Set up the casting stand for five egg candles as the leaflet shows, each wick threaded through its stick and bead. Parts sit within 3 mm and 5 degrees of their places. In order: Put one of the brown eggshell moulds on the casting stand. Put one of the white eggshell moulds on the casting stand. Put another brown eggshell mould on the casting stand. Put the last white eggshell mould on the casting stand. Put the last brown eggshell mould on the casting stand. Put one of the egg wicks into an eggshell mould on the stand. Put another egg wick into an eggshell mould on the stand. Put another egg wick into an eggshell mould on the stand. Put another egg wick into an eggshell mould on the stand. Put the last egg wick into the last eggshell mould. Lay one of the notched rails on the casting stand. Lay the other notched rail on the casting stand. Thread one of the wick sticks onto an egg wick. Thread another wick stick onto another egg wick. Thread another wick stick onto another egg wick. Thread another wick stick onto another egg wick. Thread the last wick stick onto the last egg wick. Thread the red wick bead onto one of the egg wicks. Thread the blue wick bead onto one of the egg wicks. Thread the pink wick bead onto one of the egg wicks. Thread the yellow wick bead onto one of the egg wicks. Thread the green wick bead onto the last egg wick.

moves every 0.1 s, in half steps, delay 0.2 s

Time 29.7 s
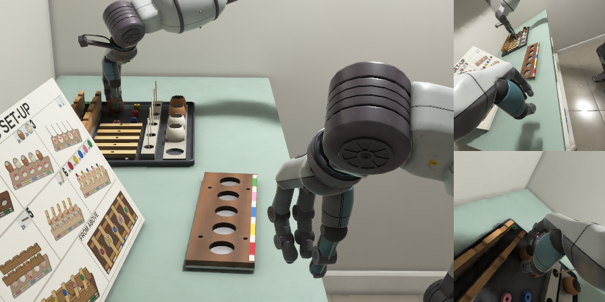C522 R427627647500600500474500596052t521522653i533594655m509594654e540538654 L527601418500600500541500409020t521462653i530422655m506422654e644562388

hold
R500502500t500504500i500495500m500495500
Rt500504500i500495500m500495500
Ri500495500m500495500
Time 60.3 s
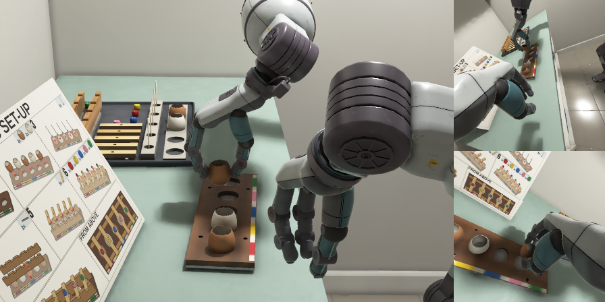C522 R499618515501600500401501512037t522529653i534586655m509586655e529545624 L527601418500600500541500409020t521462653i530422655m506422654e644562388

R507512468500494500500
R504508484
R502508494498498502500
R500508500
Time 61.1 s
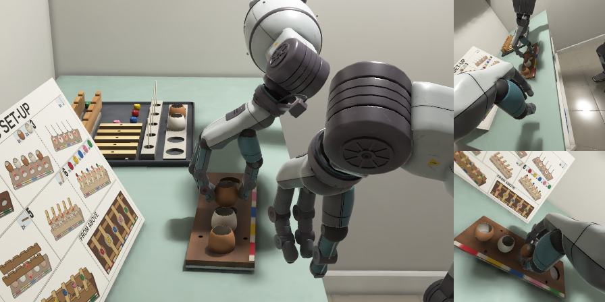C522 R502622505500600500400500505037t522529653i534586655m509586655e529547618 L527601418500600500541500409020t521462653i530422655m506422654e644562388

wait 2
R500504498
R500508498
R502516498
R500520498500500502500
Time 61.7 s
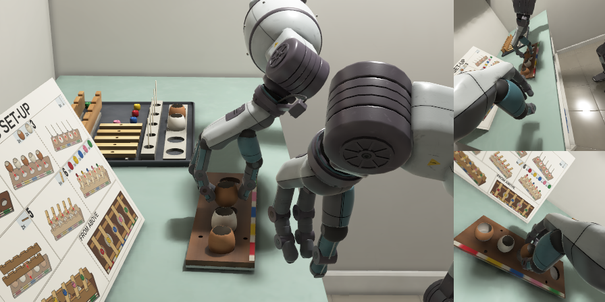C522 R502623505500600500400500505037t522529653i534586655m509586655e529548617 L527601418500600500541500409020t521462653i530422655m506422654e644562388

R500520498
R500516500
R500510500
R500506500
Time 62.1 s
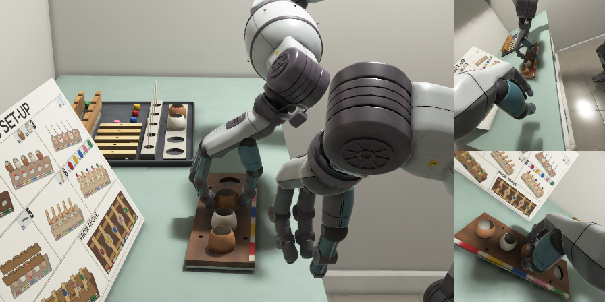C522 R502627504500600500400500505037t522529653i534586655m509586655e530550617 L527601418500600500541500409020t521462653i530422655m506422654e644562388

hold
hold
Rt500503500m500497499
Rt500501500m500499500
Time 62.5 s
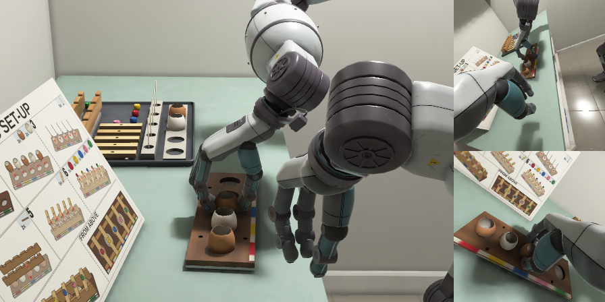C522 R502627504499600500400499505037t522529653i534586655m509585655e530551617 L527601418500600500541500409020t521462653i530422655m506422654e644562388

Rt500499500i500501500m500501500
hold
Ri500502500m500501500
Rt500499500i500502500m500501500
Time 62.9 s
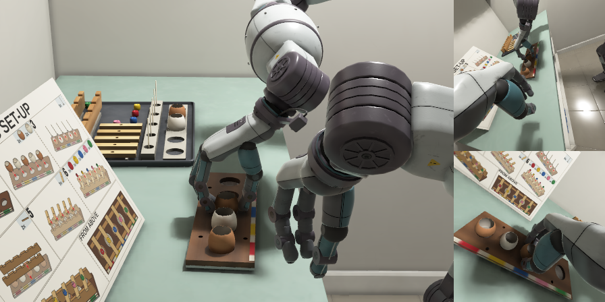C522 R502628504500600500400500505039t522527653i534587655m509586655e530551617 L527601418500600500541500409020t521462653i530422655m506422654e644562388

Rt500497500i500503500m500504500
Rt500493500i500506500m500508500
R500492500t500495500e496490502
R500484500t500498500e496484502
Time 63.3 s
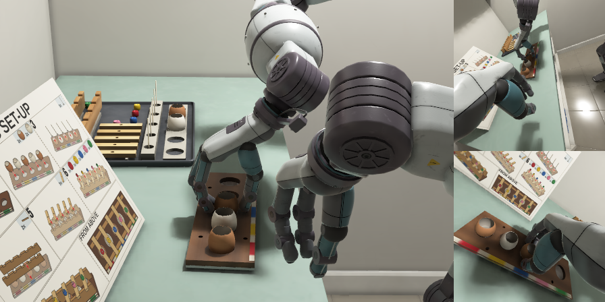C522 R502628504500600500400500505049t522523653i534592655m509593655e530551617 L527601418500600500541500409020t521462653i530422655m506422654e644562388

R500470504500498500500e496482508
R500460510e495478518
R499456526500494500500e497472534
R497454540500488500500
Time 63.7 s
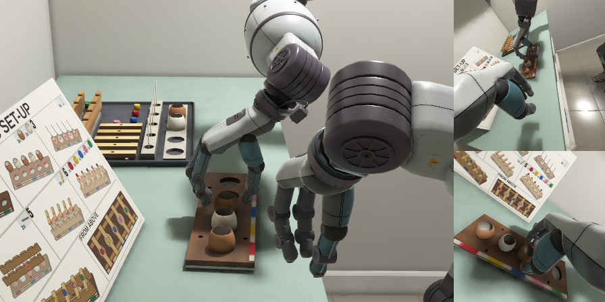C522 R502622505499600500400499504052t522522653i534594655m509595655e529547618 L527601418500600501541500409020t521462653i530422655m506422654e644562388

R494460558500482498500
R494470576500478498500
R493484592500474500500e533462613
R491494602500470500500e542460621
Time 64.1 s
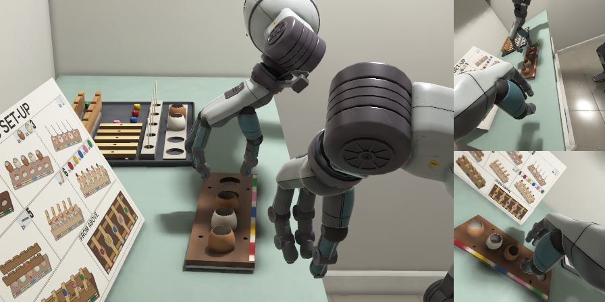C522 R501613517499600500400499492052t522522653i534594655m509595655e531540634 L527601418500600501541501409020t521462653i530422655m506422654e644562388

R491496606500468498500m500499499e554460624
R493500608500468498500e562464622
R489498608498468500500e569460614
R487502608498468498500e573462604
